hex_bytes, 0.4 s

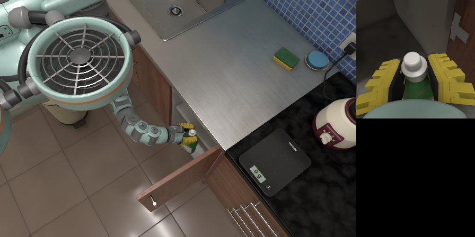R 93 1005 369, 88 42 21, 23 1 -97, 27. Camera 1282, 3 92 40, 100 -4 0

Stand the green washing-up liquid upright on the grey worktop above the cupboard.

8838D164282C8167E4F31
